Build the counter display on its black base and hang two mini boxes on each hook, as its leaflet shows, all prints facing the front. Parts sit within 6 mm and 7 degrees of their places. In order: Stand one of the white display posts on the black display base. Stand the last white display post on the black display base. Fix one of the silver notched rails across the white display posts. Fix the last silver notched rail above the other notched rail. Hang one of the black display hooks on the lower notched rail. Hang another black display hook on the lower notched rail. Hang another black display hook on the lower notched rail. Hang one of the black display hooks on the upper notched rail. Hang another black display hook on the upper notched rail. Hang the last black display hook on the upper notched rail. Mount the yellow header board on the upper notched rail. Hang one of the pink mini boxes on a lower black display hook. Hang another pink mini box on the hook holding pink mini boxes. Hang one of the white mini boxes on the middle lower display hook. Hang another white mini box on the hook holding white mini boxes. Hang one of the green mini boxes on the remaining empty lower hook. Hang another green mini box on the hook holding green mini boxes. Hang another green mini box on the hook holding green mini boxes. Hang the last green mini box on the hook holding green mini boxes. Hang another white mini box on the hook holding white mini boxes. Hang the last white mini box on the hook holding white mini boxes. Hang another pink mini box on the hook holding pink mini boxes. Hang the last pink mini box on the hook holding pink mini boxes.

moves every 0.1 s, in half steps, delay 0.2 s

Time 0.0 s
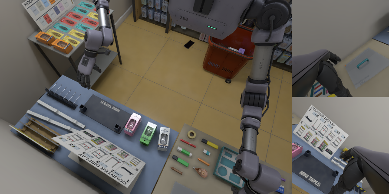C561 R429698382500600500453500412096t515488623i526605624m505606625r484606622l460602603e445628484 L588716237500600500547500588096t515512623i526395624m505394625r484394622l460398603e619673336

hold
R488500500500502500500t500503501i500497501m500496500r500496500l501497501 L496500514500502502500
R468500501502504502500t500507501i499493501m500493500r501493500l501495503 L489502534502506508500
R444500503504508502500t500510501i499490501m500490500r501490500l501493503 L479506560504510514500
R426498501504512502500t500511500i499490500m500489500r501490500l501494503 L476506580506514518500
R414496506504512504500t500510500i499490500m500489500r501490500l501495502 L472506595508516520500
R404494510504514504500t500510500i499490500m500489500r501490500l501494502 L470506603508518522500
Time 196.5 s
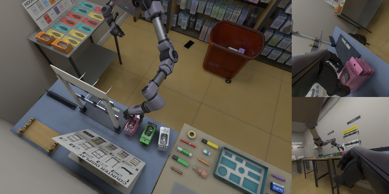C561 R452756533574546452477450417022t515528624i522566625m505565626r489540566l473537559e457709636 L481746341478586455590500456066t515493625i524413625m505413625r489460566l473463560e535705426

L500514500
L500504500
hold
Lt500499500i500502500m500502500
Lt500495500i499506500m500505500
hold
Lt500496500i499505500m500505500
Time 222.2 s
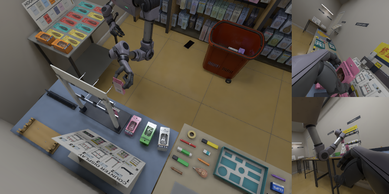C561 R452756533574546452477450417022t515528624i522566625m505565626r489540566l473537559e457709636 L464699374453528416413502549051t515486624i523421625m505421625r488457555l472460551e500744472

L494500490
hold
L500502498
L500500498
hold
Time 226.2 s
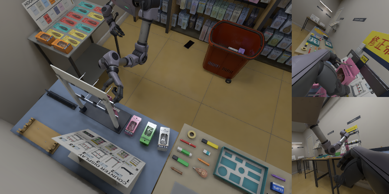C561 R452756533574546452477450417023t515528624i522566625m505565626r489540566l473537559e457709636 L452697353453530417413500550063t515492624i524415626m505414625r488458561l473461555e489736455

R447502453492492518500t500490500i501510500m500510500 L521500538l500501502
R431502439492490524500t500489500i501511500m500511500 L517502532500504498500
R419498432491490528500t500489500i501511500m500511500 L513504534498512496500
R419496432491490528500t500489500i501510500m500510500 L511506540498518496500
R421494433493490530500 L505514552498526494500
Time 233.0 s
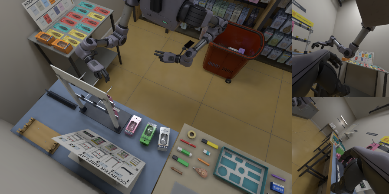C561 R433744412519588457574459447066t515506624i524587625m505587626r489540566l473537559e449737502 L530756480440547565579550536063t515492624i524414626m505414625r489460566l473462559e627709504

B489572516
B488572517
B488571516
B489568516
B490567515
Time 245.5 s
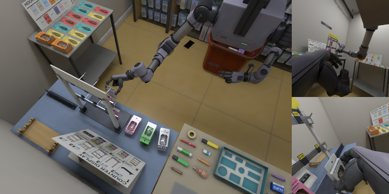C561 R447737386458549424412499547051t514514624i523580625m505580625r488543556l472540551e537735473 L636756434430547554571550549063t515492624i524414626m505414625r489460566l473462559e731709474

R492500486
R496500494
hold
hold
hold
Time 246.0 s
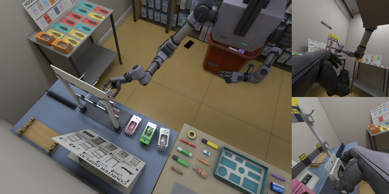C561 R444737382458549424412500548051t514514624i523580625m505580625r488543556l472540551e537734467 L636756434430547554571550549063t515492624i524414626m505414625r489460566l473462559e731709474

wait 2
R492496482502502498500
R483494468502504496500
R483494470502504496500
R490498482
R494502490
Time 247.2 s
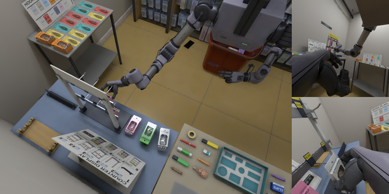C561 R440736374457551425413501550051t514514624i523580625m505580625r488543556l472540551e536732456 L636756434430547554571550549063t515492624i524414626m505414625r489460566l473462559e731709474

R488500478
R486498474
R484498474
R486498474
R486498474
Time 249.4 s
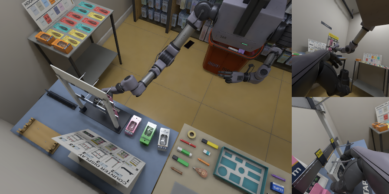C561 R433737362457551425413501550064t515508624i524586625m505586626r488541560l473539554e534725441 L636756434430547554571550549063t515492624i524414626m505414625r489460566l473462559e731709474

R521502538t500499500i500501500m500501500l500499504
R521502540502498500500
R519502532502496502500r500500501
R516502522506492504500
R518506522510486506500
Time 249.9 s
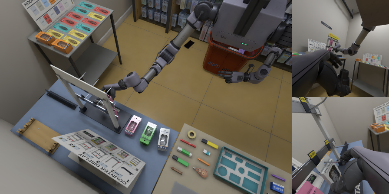C561 R437737370458551425413500549065t515507624i524587625m505587626r489540565l473538560e535729449 L636756434430547554571550549063t515492624i524414626m505414625r489460566l473462559e731709474

R526512522514478510500
R536518517518474512500
R540520509520472512500
R542520501518470512500
R544520491518468512500
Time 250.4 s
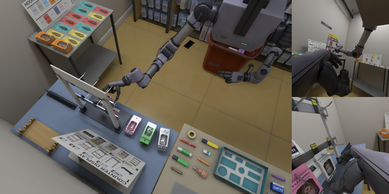C561 R445740375466558426406488533065t515507624i524587625m505587626r489540566l473538560e537733461 L636756434430547554571550549063t515492624i524414626m505414625r489460566l473462559e731709474

R546518485518468512500
R548514481516468514500
R548514477516468514500
R548512475516468516500
R547510473516468516500
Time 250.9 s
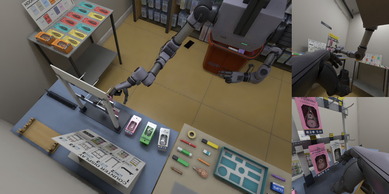C561 R458745371480567429404473501065t515507624i524587625m505587626r489540566l473538560e541737468 L636756434430547554571550549063t515492624i524414626m505414625r489460566l473462559e731709474

R547508471514468516500
R543506471514468516500
R543502469514468518500
R541498467512468518500
R541494465512468518500
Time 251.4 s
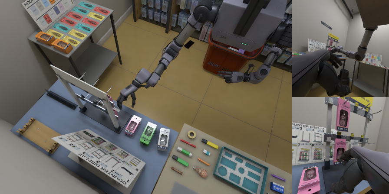C561 R471748364490575435414461468065t515507624i524587625m505587626r489540566l473538560e545739467 L636756434430547554571550549063t515492624i524414626m505414625r489460566l473462559e731709474

R537492465512470518500
R535488465510470520500
R535486463510468520500
R533486465510468520500
R531484465510468520500
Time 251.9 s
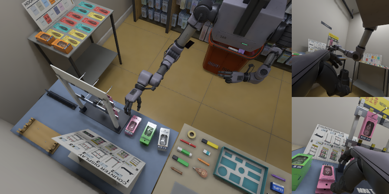C561 R482746355493581441435452441065t515507624i524587625m505587626r489540566l473538560e547739462 L636756434430547554571550549063t515492624i524414626m505414625r489460566l473462559e731709474

R531484467510468520500
R531484467508468520500
R531484467508468520500
R529484467508468520500
R529484469506468520500
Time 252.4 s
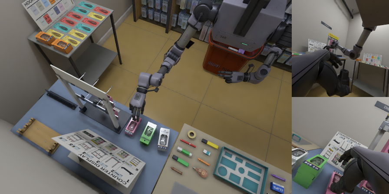C561 R491742345494585447466449421065t515507624i524587625m505587626r489540566l473538560e547738454 L636756434430547554571550549063t515492624i524414626m505414625r489460566l473462559e731709474

R529486471506468520500
R529488473506468520500
R529488471506468520500
R529490473506468518500
R530490475504468518500
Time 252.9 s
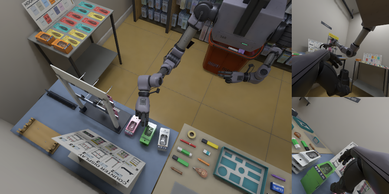C561 R499739337493587451502451413065t515507624i524587625m505587626r489540566l473538560e546734445 L636756434430547554571550549063t515492624i524414626m505414625r489460566l473462559e731709474

R532492475504468518500
R532494475504468518500
R532496475504466520500
R532498475504466520500
R530498477504468518500
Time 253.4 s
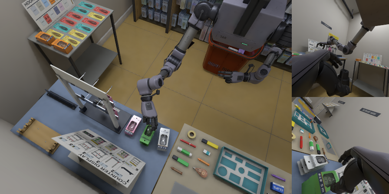C561 R508736330492588452537458417065t515507624i524587625m505587626r489540566l473538560e545730435 L636756434430547554571550549063t515492624i524414626m505414625r489460566l473462559e731709474

R530500479502468518500
R530502481502466518500
R530504481504466518500
R528504481502468518500
R528506483502468518500
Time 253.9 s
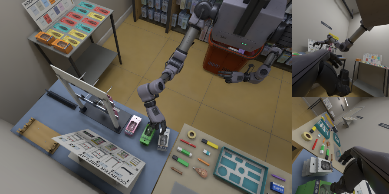C561 R516737325491587452568470433065t515507624i524587625m505587626r489540566l473538560e547724426 L636756434430547554571550549063t515492624i524414626m505414625r489460566l473462559e731709474

R528510485502466518500
R526512486502466518500
R522518488502466518500
R520524492502468518500
R516530494502470518500
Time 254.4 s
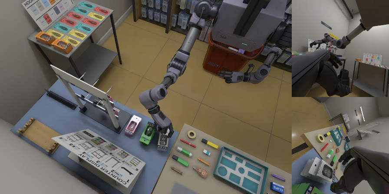C561 R523739320491587451589485458065t515507624i524587625m505587626r489540566l473538560e549717416 L636756434430547554571550549063t515492624i524414626m505414625r489460566l473462559e731709474

R514530496502472516500
R508526500502480510500
R502518500502488506500
R500512500502494504500
hold
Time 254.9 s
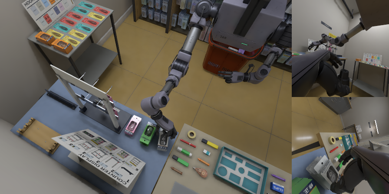C561 R527747319492586450598498481065t515507624i524587625m505587626r489540566l473538560e551712411 L636756434430547554571550549063t515492624i524414626m505414625r489460566l473462559e731709474

R502502500500500502500
hold
hold
hold
R498510500500502498500
R498522500500504498500
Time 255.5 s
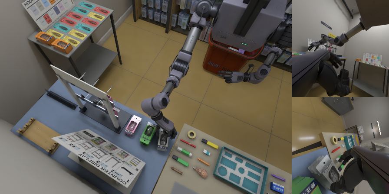C561 R527748319491586450598501482065t515507624i524587625m505587626r489540566l473538560e551712410 L636756434430547554571550549063t515492624i524414626m505414625r489460566l473462559e731709474

R498528500500504500500
R500528500
R500526500
R500520500
R500510500
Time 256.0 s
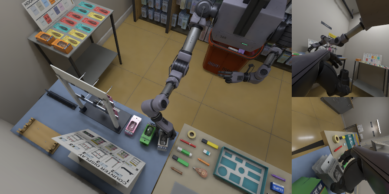C561 R527753319490586450598500480065t515507624i524587625m505587626r489540566l473538560e551712411 L636756434430547554571550549063t515492624i524414626m505414625r489460566l473462559e731709474

R500504500
hold
Rt500502500i500498500m500498500
Rt500505500i500495500m500495500
hold
Rt500505500i500495500m500495500
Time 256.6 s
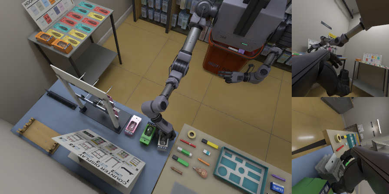C561 R527756319490586450598500480064t515508624i524586625m505586626r489540566l473538560e551713411 L636756434430547554571550549063t515492624i524414626m505414625r489460566l473462559e731709474

Rt500504500i500495500m500495500
Rt500504500i500495500m500495500
Rt500502500i500499500m500499500
Rt500508500i500498500m500498499r500500499l500500499
Rt500514498i500496499m500495498r500500497l500500497
Rt501515498i500494499m500493498
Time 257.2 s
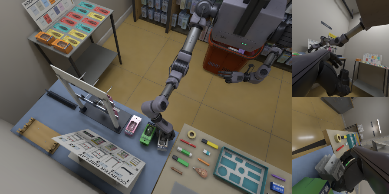C561 R527756319490586450598500480053t515512625i523580626m505580626r489540566l473538559e551713411 L636756434430547554571550549063t515492624i524414626m505414625r489460566l473462559e731709474

Rt501515498i499492499m500491498r500500497l500500497
Ri499491499r500500497l500500498
Rl500500498
Rr500500497l500500498
hold
R500498500r500501497l500501498
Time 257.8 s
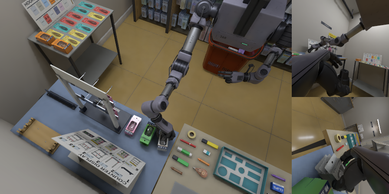C561 R527756319490586450598500480051t515514624i523579625m505579625r489540561l473538555e551713411 L636756434430547554571550549063t515492624i524414626m505414625r489460566l473462559e731709474

R500484500
R500470500
R500466500500502498500r500501498l500501498
R498468500500504498500
R496470500500508496500
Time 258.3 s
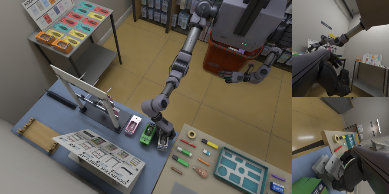C561 R527752319490586450598500480051t515514624i523579625m505579625r488541557l473539553e551713411 L636756434430547554571550549063t515492624i524414626m505414625r489460566l473462559e731709474

R496468500500514492500
R492464504498520486500
R486460506498528482500
R482460510498532482500
R478462512496534482500
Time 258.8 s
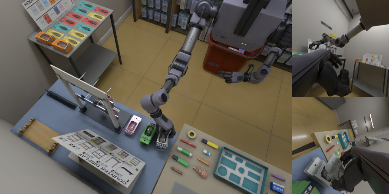C561 R525742319490587451594492467051t515514624i523579625m505579625r488542556l472539551e550714413 L636756434430547554571550549063t515492624i524414626m505414625r489460566l473462559e731709474

R476468514496532480500
R474470516496532480500
R474472518496532482500
R472474521496532482500
R470476523496534482500
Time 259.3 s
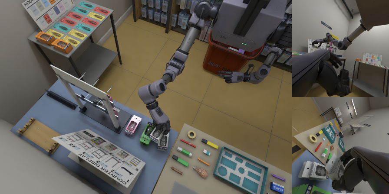C561 R519733323491587451576475440051t515514624i523579625m505579625r488542556l472539551e547720420 L636756434430547554571550549063t515492624i524414626m505414625r489460566l473462559e731709474

R470476523496534482500
R470476525494532480500
R470478525494532480500
R471480527496532482500
R471478527494532482500
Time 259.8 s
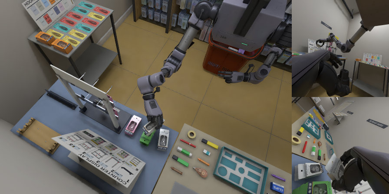C561 R511726330491586450548460422051t515514624i523579625m505579625r488542556l472539551e544726430 L636756434430547554571550549063t515492624i524414626m505414625r489460566l473462559e731709474

R469478529494534482500
R469480531494534480500
R469480529494532480500
R469480531492532482500
R469480533492532482500
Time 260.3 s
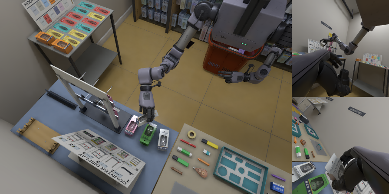C561 R502720337491585449514450414051t515514624i523579625m505579625r488542556l472539551e542730439 L636756434430547554571550549063t515492624i524414626m505414625r489460566l473462559e731709474

R469480535492532480500t502515498m500492499r500501500l500501500
R467482535492532480500
R467482535492530482500
R469482535492530482500
R471482535490532482500
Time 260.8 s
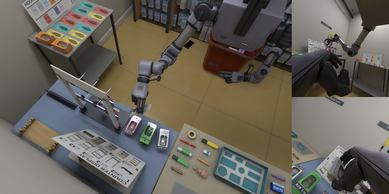C561 R494714347491583445478444420051t516514624i523579625m505579625r488543556l472540551e539732449 L636756434430547554571550549063t515492624i524414626m505414625r489460566l473462559e731709474

R469484537490532480500
R469484539490532480500
R467484539490532482500
R469484539488530482500
R469484539488532482500
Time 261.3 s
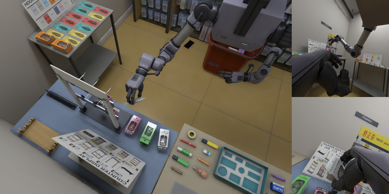C561 R485709357488579440446444437051t516514624i523579625m505579626r488543556l472540551e537733458 L636756434430547554571550549063t515492624i524414626m505414625r489460566l473462559e731709474

R469486539488532482500
R467486539486532482500
R467486539486530482500
R467488539488530482500
R465486539486532482500
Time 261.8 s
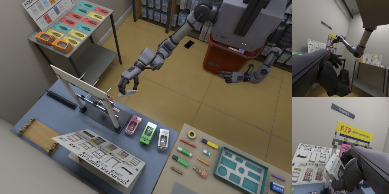C561 R476705367483574435422449463051t516514624i523579625m505579626r488543556l472540551e533732466 L636756434430547554571550549063t515492624i524414626m505414625r489460566l473462559e731709474

R467486537486530484500
R467488537486530484500
R465488537484532484500
R465488535484532484500
R465490533482530484500
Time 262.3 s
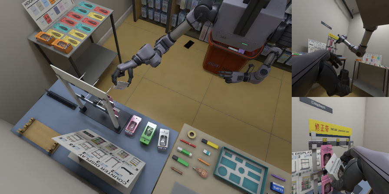C561 R466701378475568431408461495051t516514624i523579625m505579626r488543556l472540551e528729472 L636756434430547554571550549063t515492624i524414626m505414625r489460566l473462559e731709474

R465490533482530484500
R467492531482528484500
R466490525480528484500
R464494519480528482500
R466494511480526484500
